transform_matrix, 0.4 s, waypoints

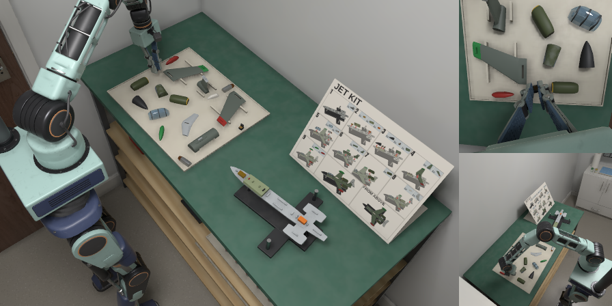R 506 309 57, 5 -13 -99, -95 -32 0, 13. Base. Camera -73 -856 1203, 38 47 -80, 78 -62 0
matrix: 0.320 -0.946 0.047 0.506 -0.937 -0.323 -0.131 0.309 0.139 -0.003 -0.990 0.057; gripper: 0.013
base: 0.000 0.000 0.000

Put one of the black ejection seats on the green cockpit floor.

matrix: -0.135 -0.991 -0.023 0.497 -0.981 0.137 -0.138 0.202 0.140 0.004 -0.990 0.084; gripper: 0.010
